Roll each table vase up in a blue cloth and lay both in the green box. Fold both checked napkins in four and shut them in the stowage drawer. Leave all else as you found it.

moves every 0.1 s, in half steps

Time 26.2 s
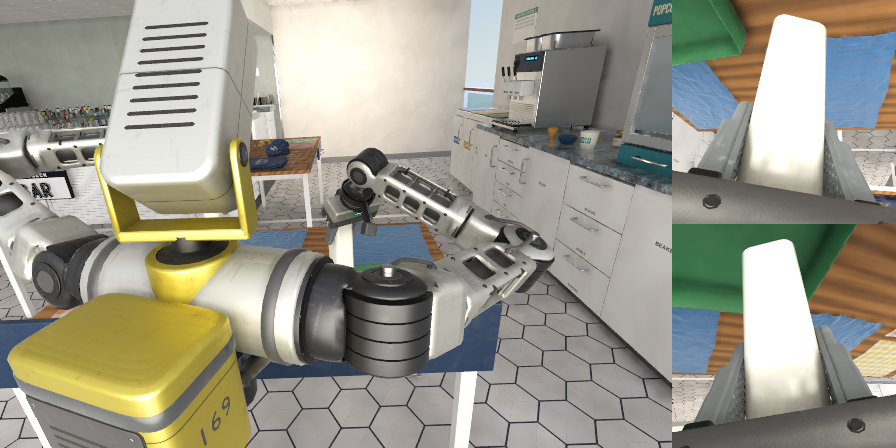C522 R500584436473584548413500451046e569569372 L427569451525584548411500546046e347525395

R570474458500532500500
R569474459500532500500
R570474460500532500500
R570474460500532500500
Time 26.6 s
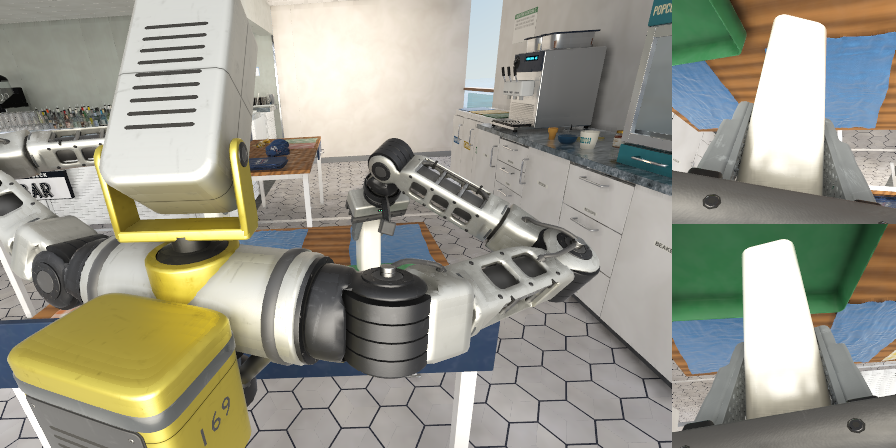C522 R516579427486584553403500474046e576566361 L427569451525584548411500546046e347525395

R570474458500532500500
R570474458498532499500
R570474458498532499500
R570474458500532500500e519478441
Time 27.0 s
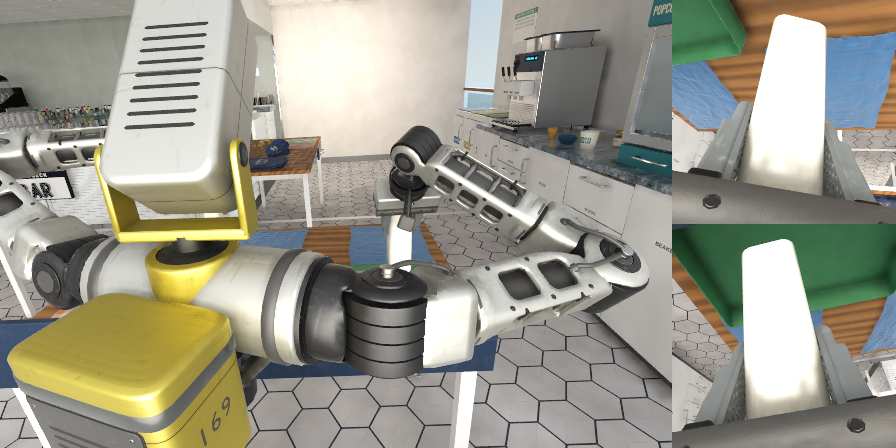C522 R531573417499584554400500499046e582562349 L427569451525584548411500545046e347525395

R571474456500532500500
R564474459500530500500
R539484477500518500500
R513494494
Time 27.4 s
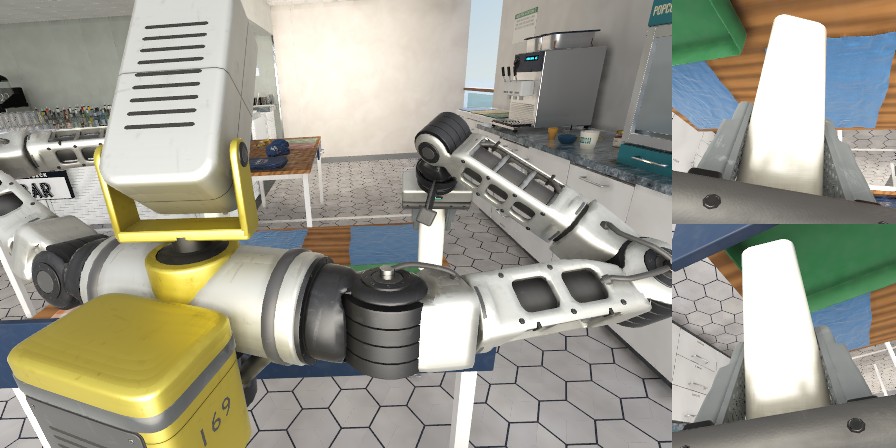C522 R544568409510584553402500519046e584559338 L427569450525584548411500545046e347525395

hold
hold
hold
B500500496
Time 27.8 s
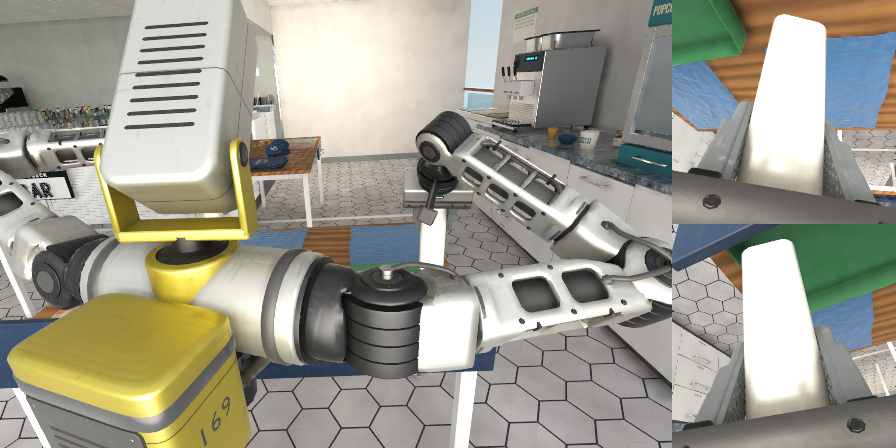C522 R544568409510584553402500519046e584559338 L427569451525584548411500546046e347525395

B500500489
B500500482
B500500474
R501500498 B500500467
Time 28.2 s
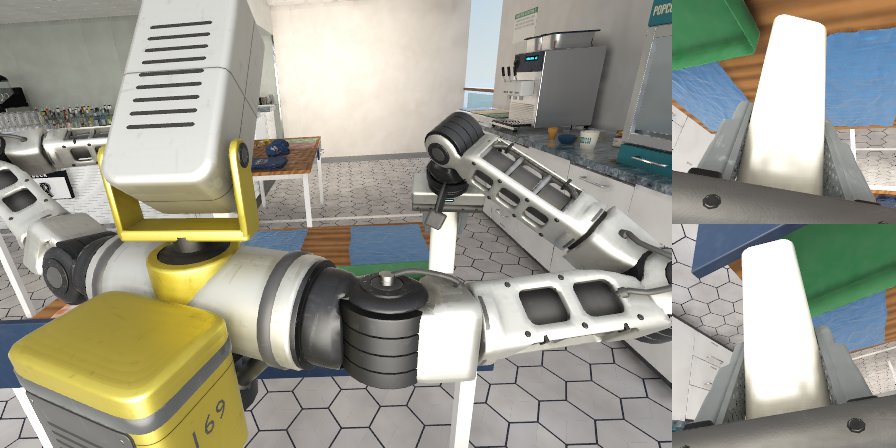C522 R549568403514584553403500526046e584559331 L435569452528584547414500551046e351525400

R502500497 B500500460
L503498499 B500500454
R499498497500502500500 B500500447
B500500442
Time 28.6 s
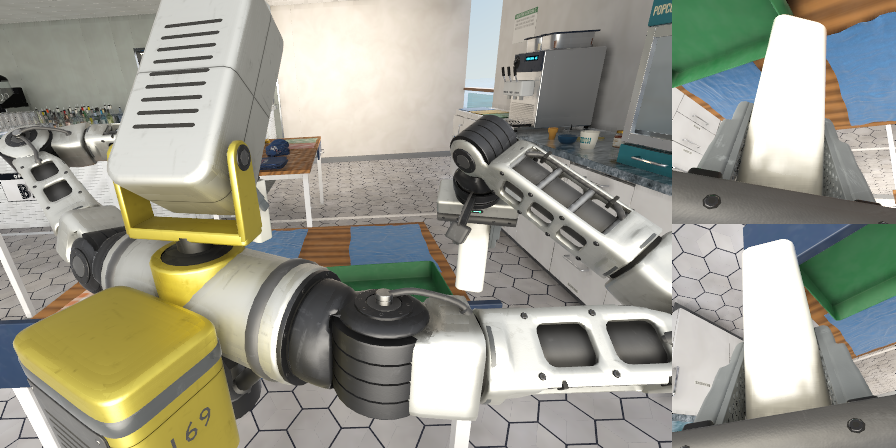C522 R558569387522584550409500540046e583559312 L453569454534584542423500564046e362524414

B500500437
B500500432
B500500428
R501498498 B500500425
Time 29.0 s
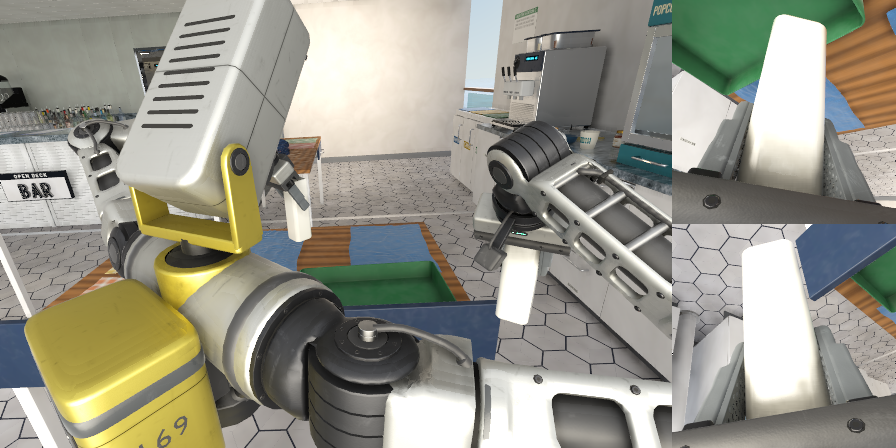C522 R568569364532584544419500559046e576559286 L479569451543584534438500579046e380524431

B500500422
B500500420
B500500419
B500500419
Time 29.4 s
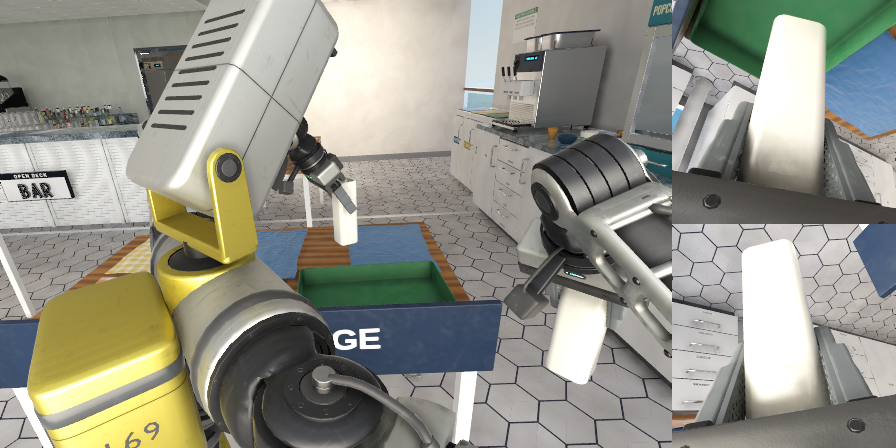C522 R572568339541584536434500575046e561559258 L504569443549584524457500590046e407524447

B500500419
B500500419
B500500421
B500500424
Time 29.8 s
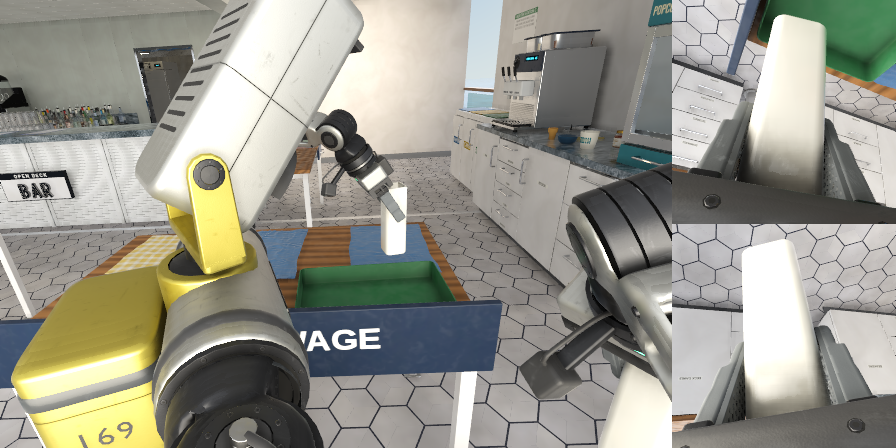C522 R569568309548584525455500589046e539559234 L530569427553584511480500598046e436524455

B500500427
B500500430
B500500434
B500500439
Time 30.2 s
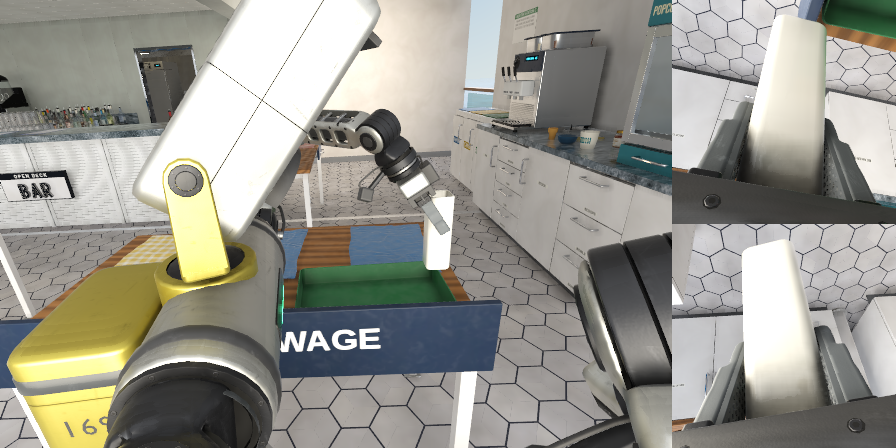C522 R560568282553584512477500597046e515559218 L550569406554584498504500600046e463524456

B500500444
B500500450
B500500457
R501500503 B500500464
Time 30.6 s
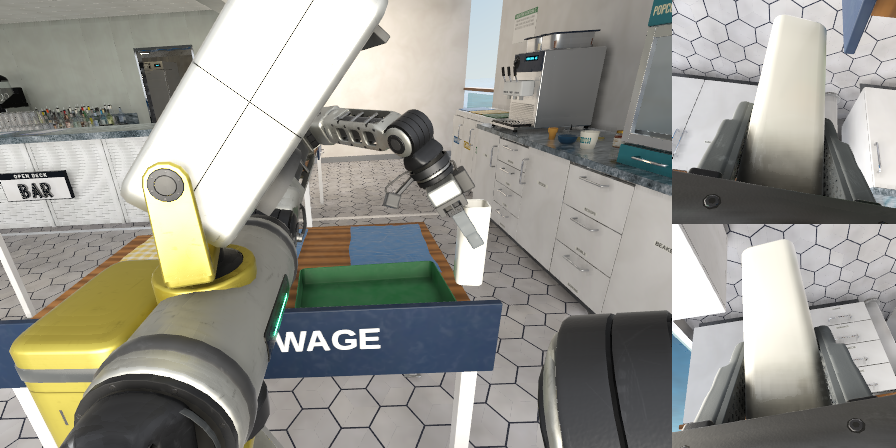C522 R552568267554584505492500600046e496559210 L560569391553584490519500598046e482524453

B500500470
B500500477
L499498502 B500500485
L498498503 B500500493
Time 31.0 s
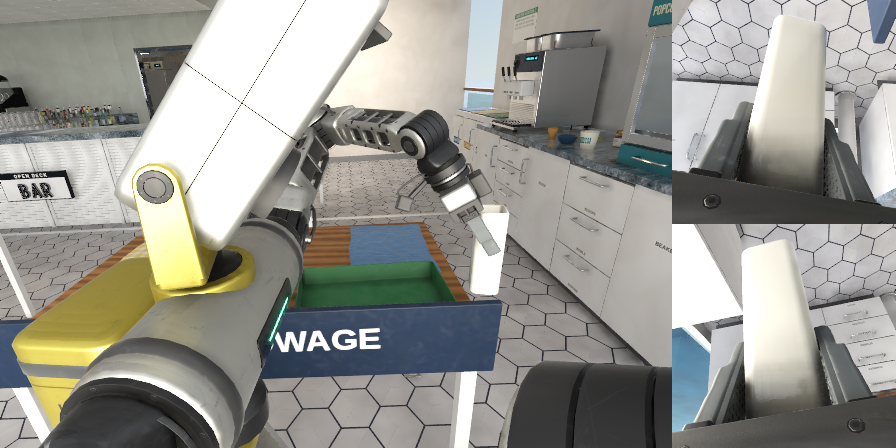C522 R548569261554584501498500600046e487559207 L563569385553584486525500597046e491525450

B502500498
B508500500
R502498501 B515500500
B523500500
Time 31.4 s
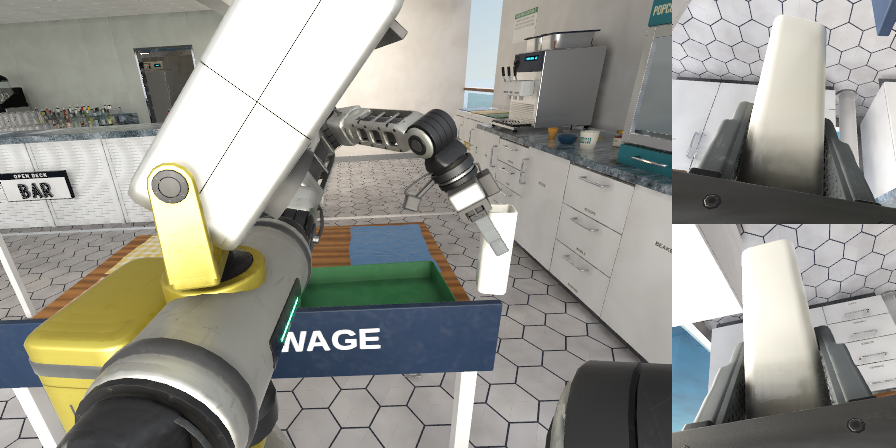C522 R552568261554584501498500600046e490559206 L567568384553584486525500597046e495525450

B531500500
B538500500
B544500500
B550500500
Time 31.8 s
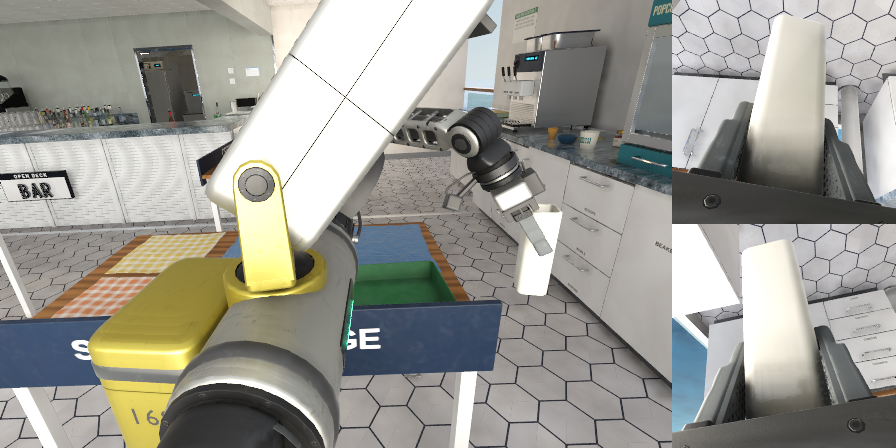C522 R570568259554584501498500600046e506559205 L585568382553584486525500597046e511525448

B555500500
B559500500
B563500500
L500500500 B566500499
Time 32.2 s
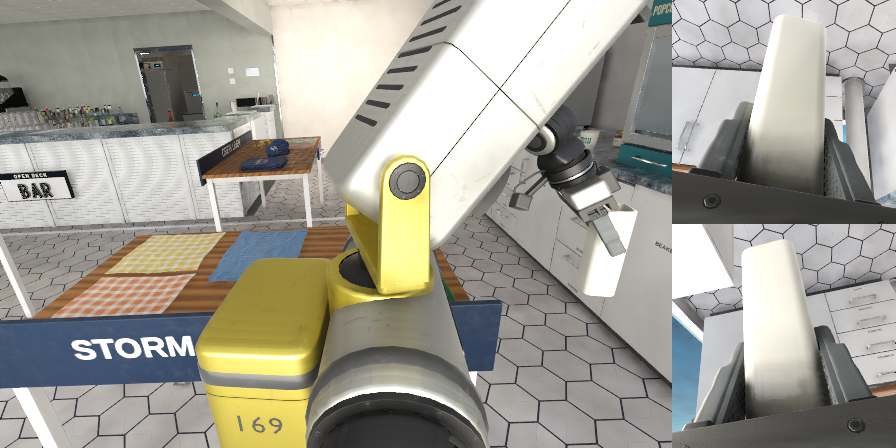C522 R596568256554584501498500600046e532559202 L612568379553584486525500597046e536525445

B568499499
B569500500
B569500500
B569500500
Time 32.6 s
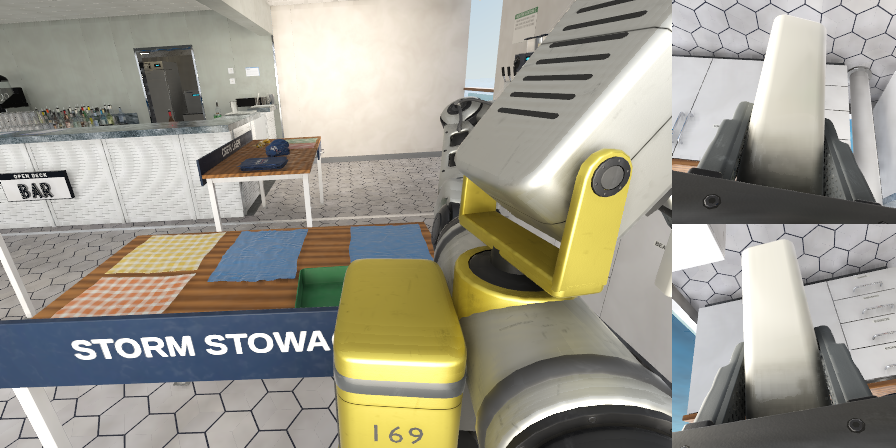C522 R627568252554584501499500600046e563559198 L643569375552584486525500597046e567525441

B568500500
B566500500
B563500500
B559500500
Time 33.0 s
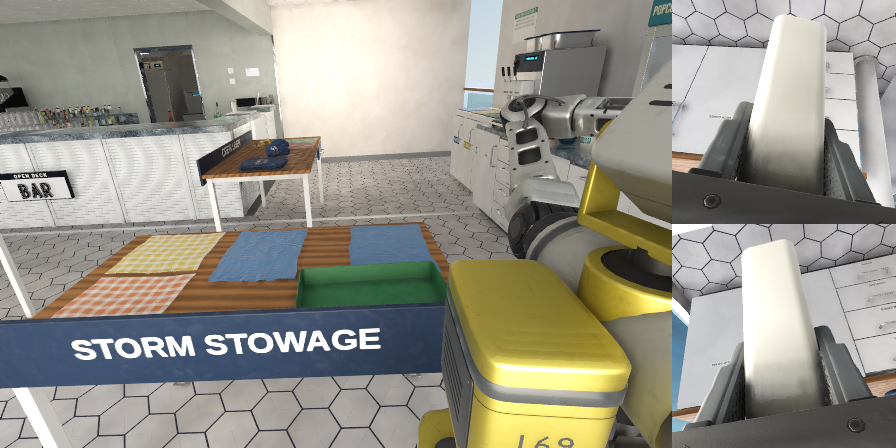C522 R656569248554584501499500600046e592559194 L672569372552584486525500597046e596525438

B554500500
B549500499
B543500499
B536500500
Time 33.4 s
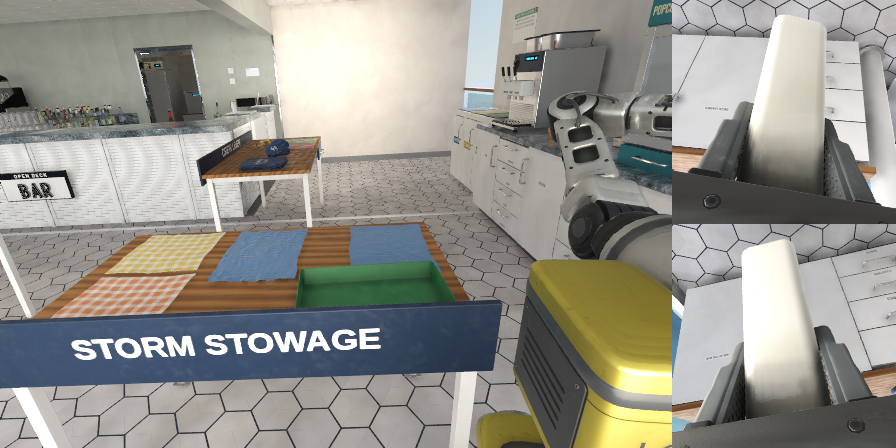C522 R677569246554584501499500600046e614559191 L693569369552584486526500597046e619525435

B530500500
B523500500
B515500500
B507500500
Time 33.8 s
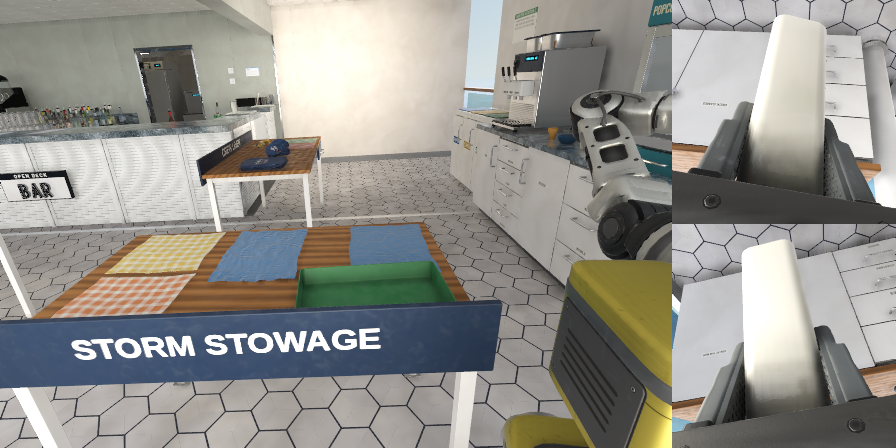C522 R686569244554584501499500600046e624559190 L702569368552584486526500597046e629525434

B503500502
B503500507
B507500513
B512500519
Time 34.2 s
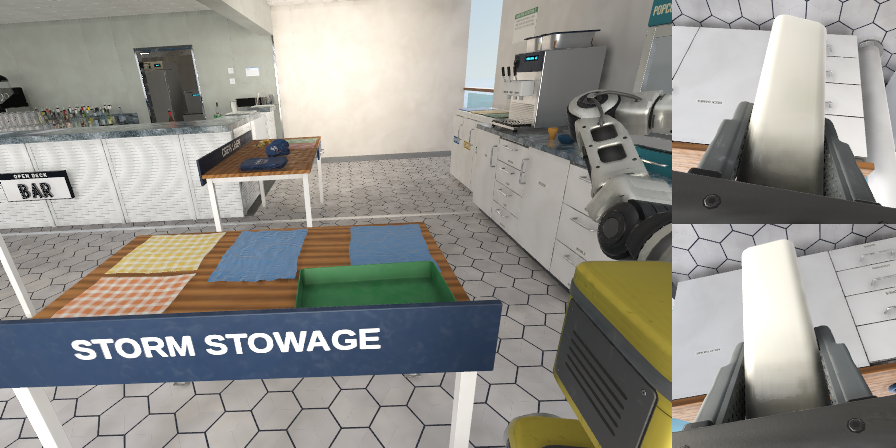C522 R688568246554584502497500600046e629559191 L701569370553584487524500597046e629525434

B517500525
R502500501500498500500 B520501532
B523501538
L499500502 B526501543
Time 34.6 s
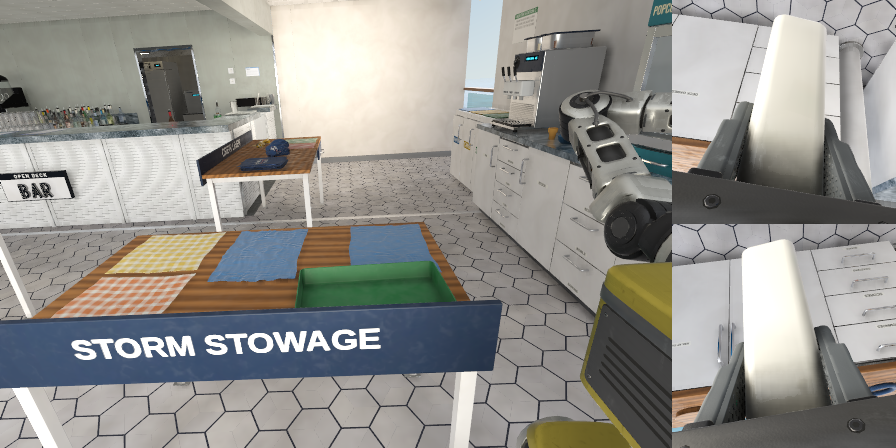C522 R705569257554584508485500599046e649559194 L705569381554584493513500599046e626525437

B530501548
B533501554
L499498502 B535502559
L499498502 B538503563
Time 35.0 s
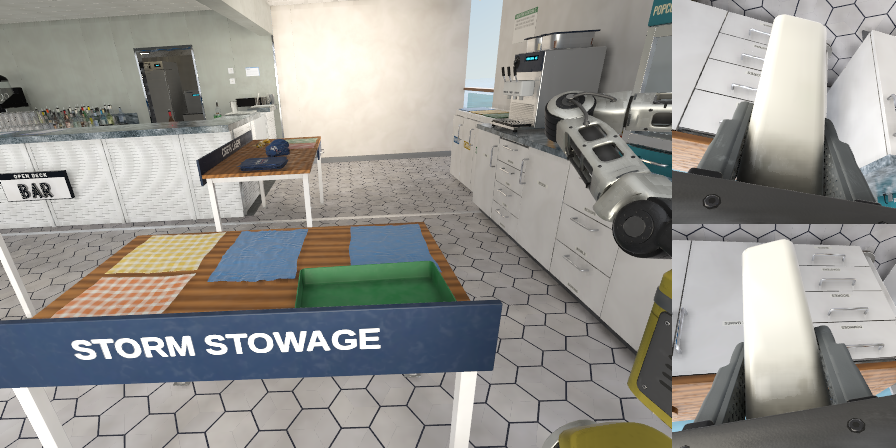C522 R729569277551584518468500595046e683559204 L707569399554584503495500600046e620525440

R499498502 B541503567
B543502570
B544503573
B546503576
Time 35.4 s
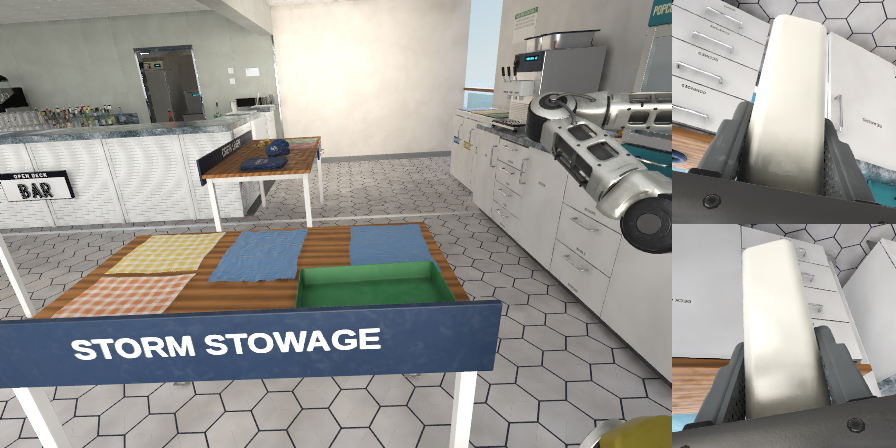C522 R751569303547584527450500587046e724559226 L706569419553584513476500597046e611525443

B548504579
R499498502 L499500502 B549504581
R499498502 B549504582
B549504583
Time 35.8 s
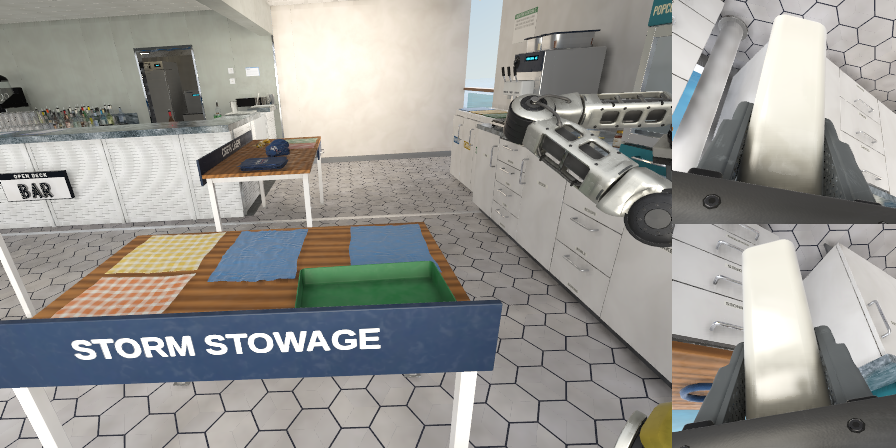C522 R773569349538584539428500570046e763559262 L697569447547584527450500587046e601526444

B550504583
B550503583
B550503582
B549504581
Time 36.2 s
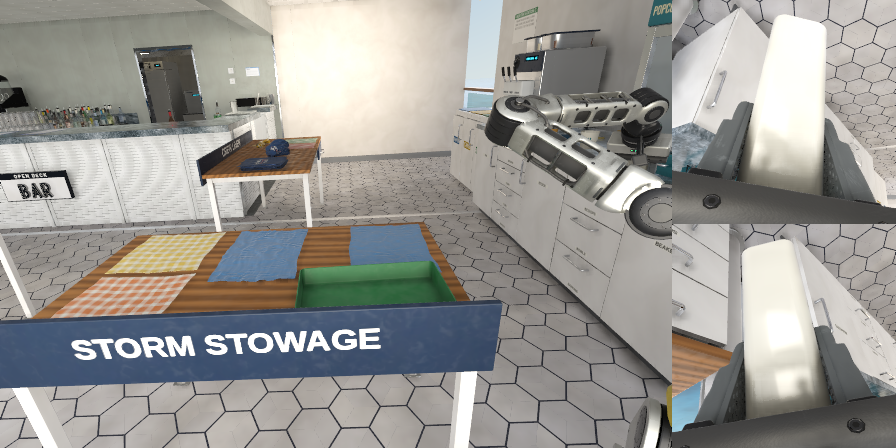C522 R781569393526584547413500549046e794559307 L683569469539584538430500571046e590526442

B548504579
B547503577
B545503575
B543503572
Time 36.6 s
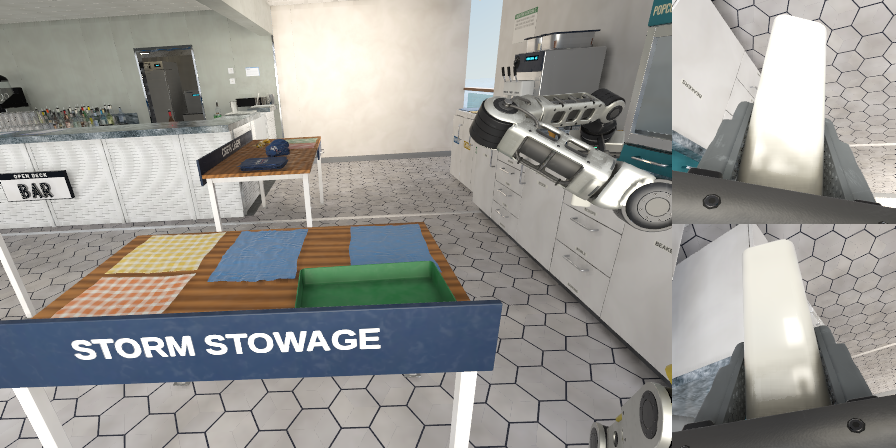C522 R778569436514584552404500527046e811559356 L664569486529584546415500553046e581526438

B541503568
B539502564
L501498498 B536502560
B533502555
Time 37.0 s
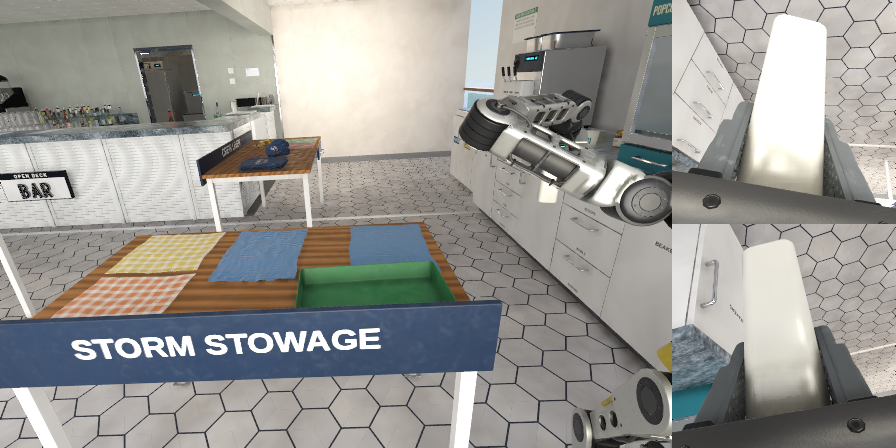C522 R768569469504584554400500508046e816559399 L647569497519584551406500535046e575525433

B530501550
R501498498 B527501545
B524501539
B521501534
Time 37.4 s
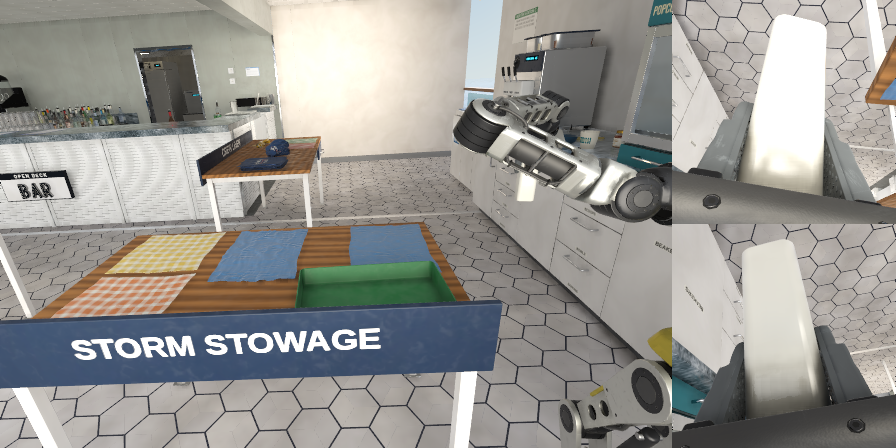C522 R758569491497584554400500495046e815559429 L634569502512584553403500522046e571525428

R499498497 L500498500 B517500528
B513500521
L503498499 B509500515
R502498497 B505500509
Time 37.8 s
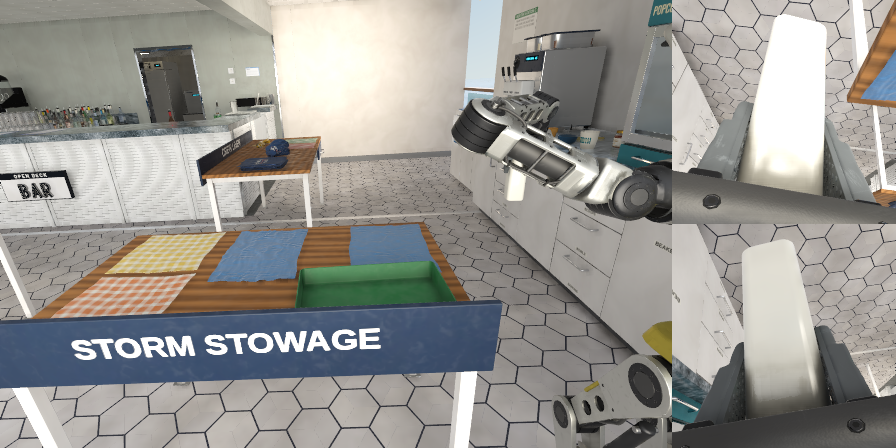C522 R752569500494584554401500488046e812559444 L628569504509584553401500516046e569525426

B503500503
R501498498 B508500500
B519500500
B531500500
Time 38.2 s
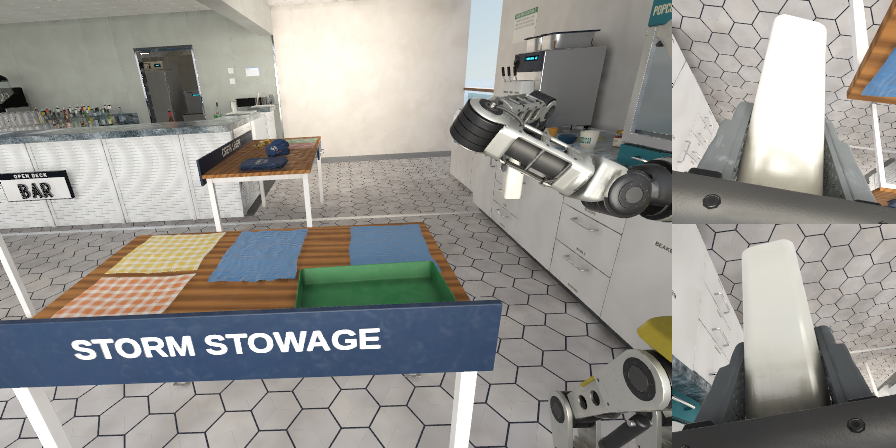C522 R752568503493584554401500488046e812559448 L628568507509584554401500516046e569525430

B542500500
B551500500
B557500500
B561500500
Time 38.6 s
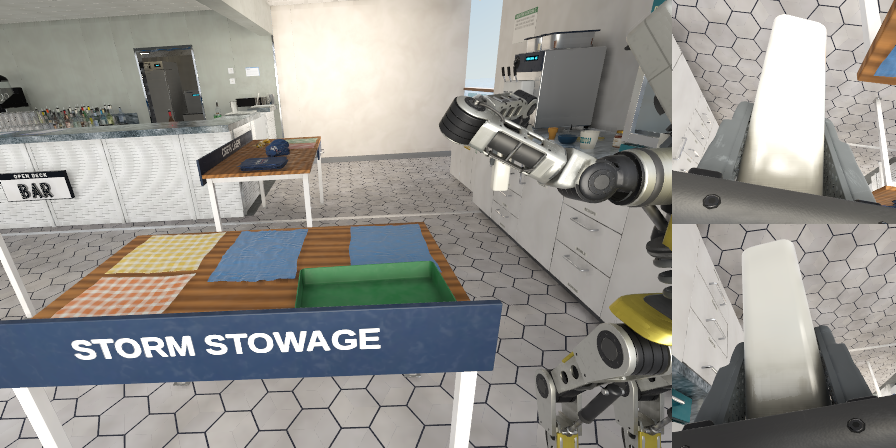C522 R753569528493584554401500488046e813559470 L629569532509584554401500516046e570525451

B564500500
B564500500
B561500500
B557500500
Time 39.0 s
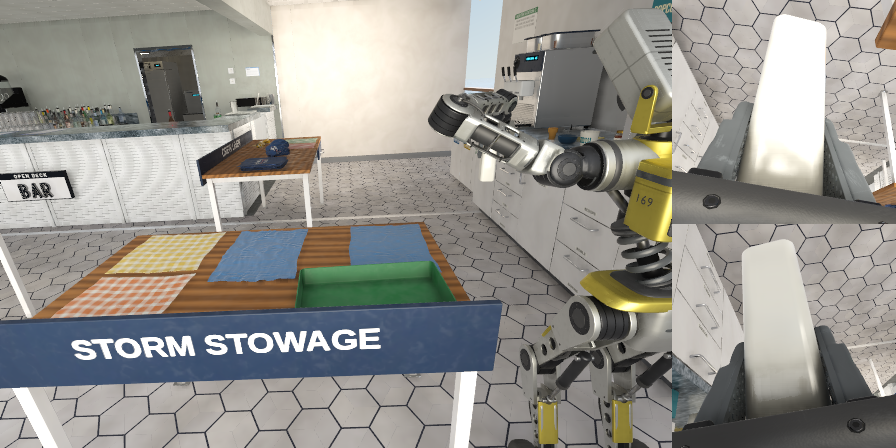C522 R754569557493584554401500488046e814559498 L629569561509584553401500516046e571525480

B550500500
B542500500
B532500500
B521500500
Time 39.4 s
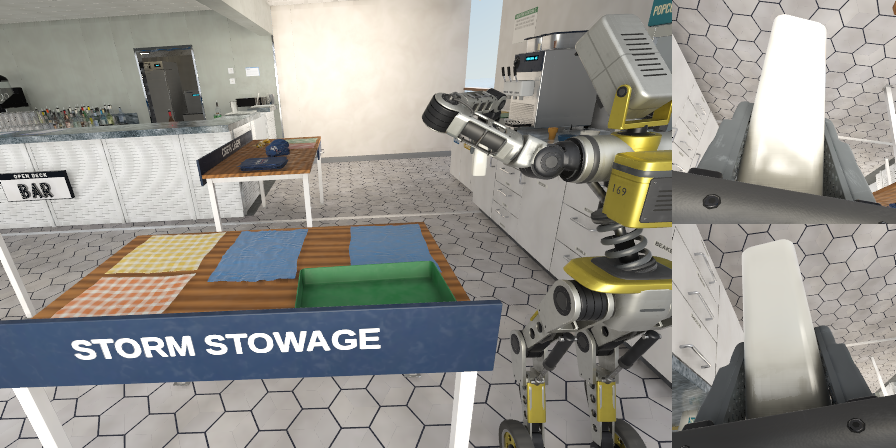C522 R754569574493584554401500488046e814559517 L630569578509584553401500516046e571525499

B509500500
hold
hold
hold
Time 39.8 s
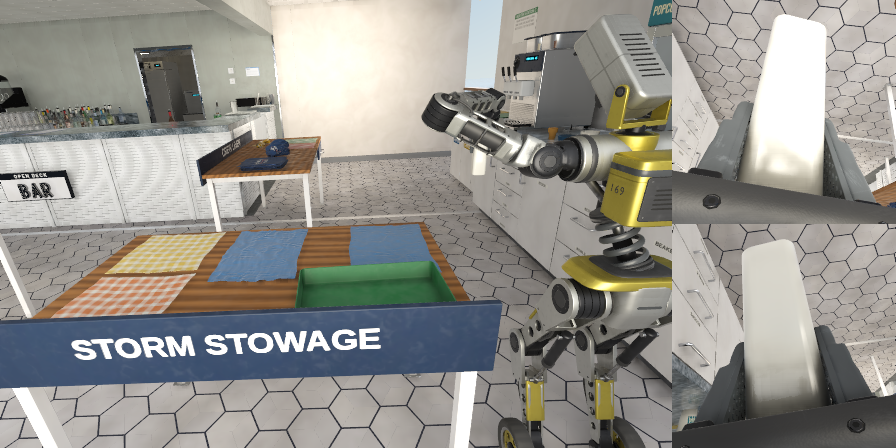C522 R754568575493584554401500488046e814559519 L630569579509584554401500516046e571525501

hold
hold
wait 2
B504500500
B511500500
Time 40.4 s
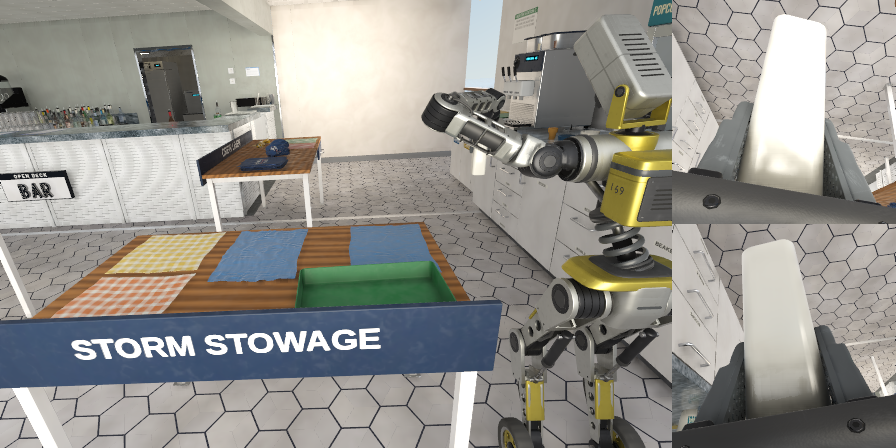C522 R754568575493584554401500488046e814559520 L630569579509584554401500516046e571525502

B518500500
B523500500
B529500500
B535500500
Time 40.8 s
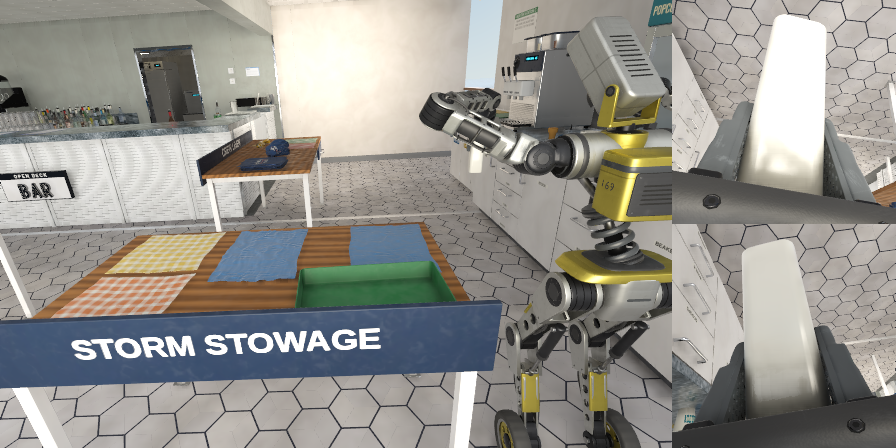C522 R754568585494584554401500488046e815559530 L630569589509584554401500516046e571525512

B540500500
B545500500
B549500499
B554500499
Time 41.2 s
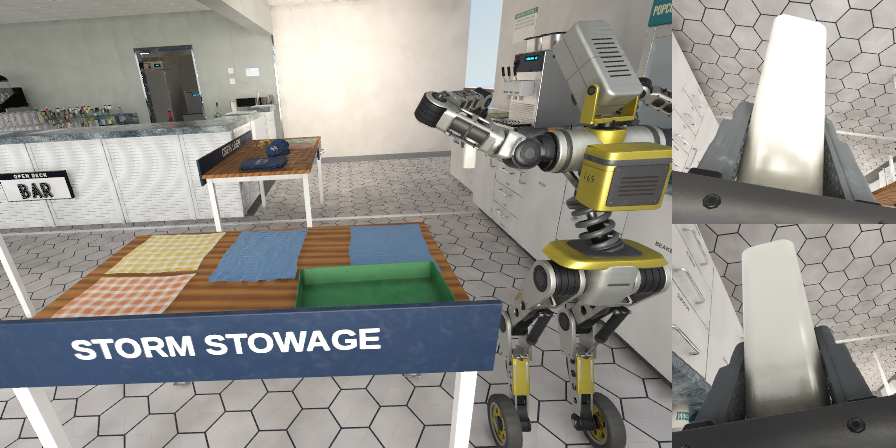C522 R755568605494584554401500488046e815559549 L631569609509584554401500516046e572525531

B558500500
B561500500
B564500500
B567500500
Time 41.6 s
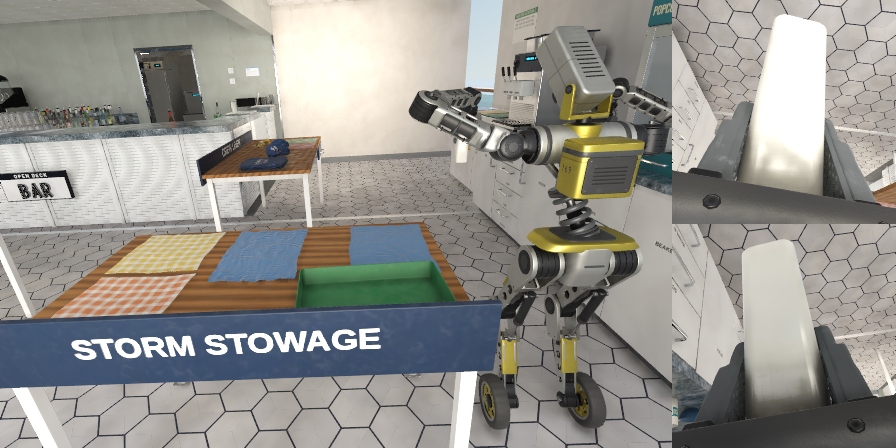C522 R756568632494584554401500488046e816559576 L631569636509584554401500516046e573525558

B569500500
B570500499
B571500499
B572500500
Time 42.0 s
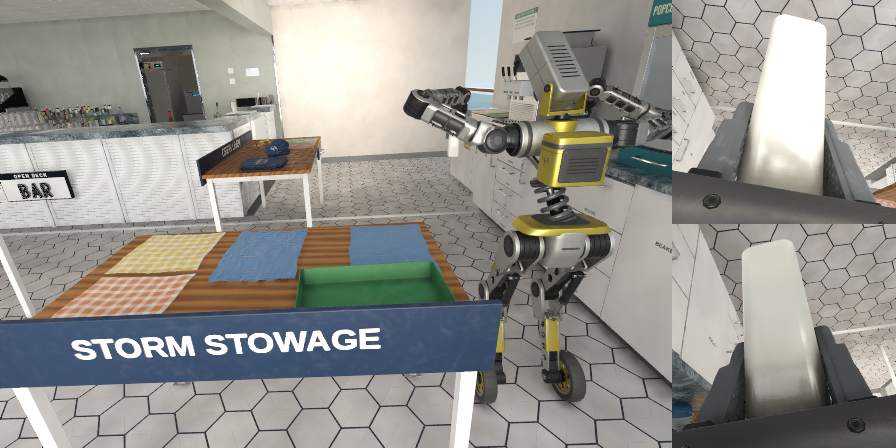C522 R757568663494584554401500489046e817559607 L633569667509584554401500517046e574525590

B572500500
B571500500
B569500500
B567500500
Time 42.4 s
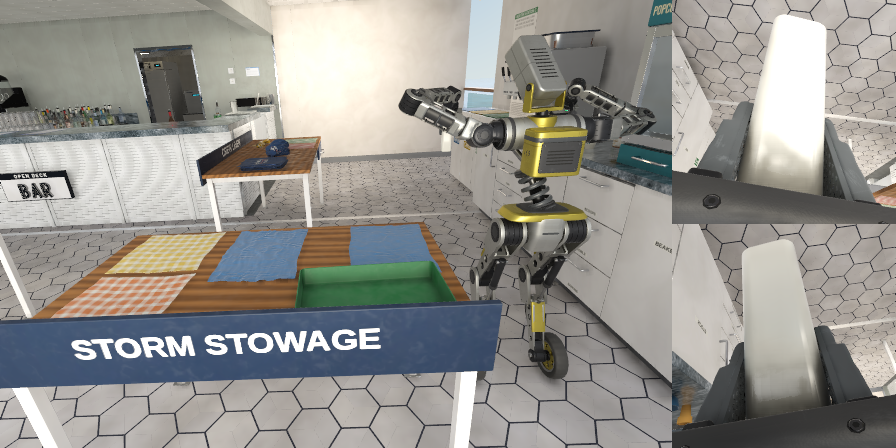C522 R758569695494584554401500489046e818559639 L633569699509584553401500516046e575525622

B565500499
B563500499
B560500500
B556500500
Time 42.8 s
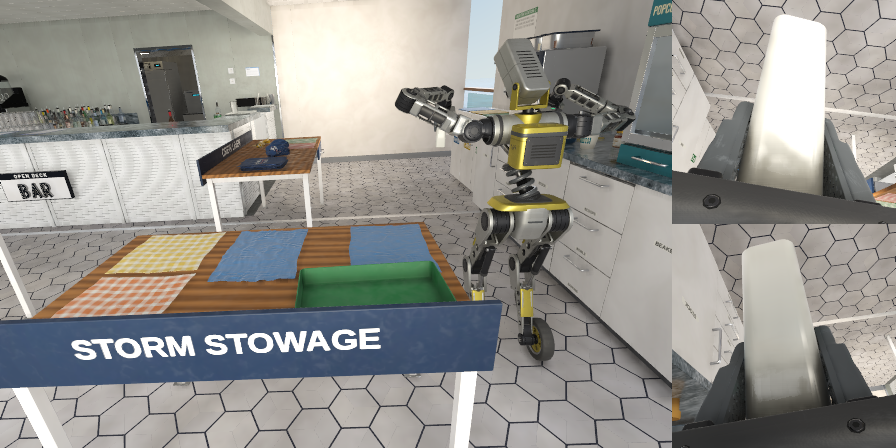C522 R759569723494584554401500489046e819559667 L634569727509584553401500517046e575525650

B552500500
B547500500
B542500500
B537500500
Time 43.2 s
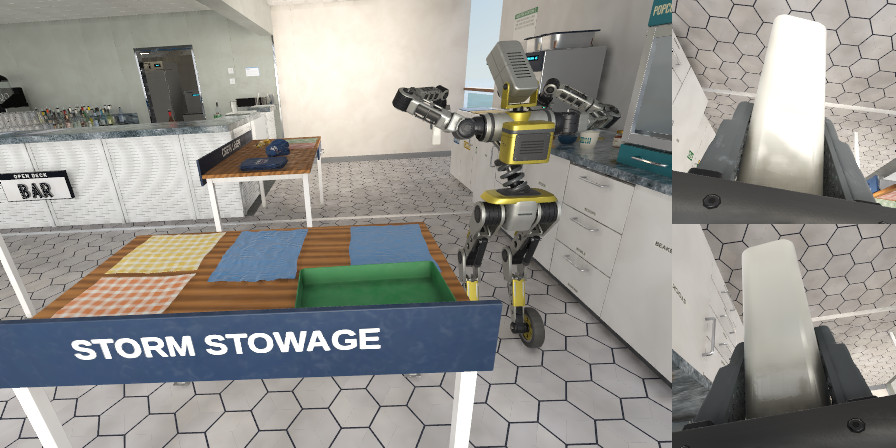C522 R759569744494584554401500489046e819559688 L635569749509584553401500517046e576525671

B532500500
B526500500
B520500500
B514500500
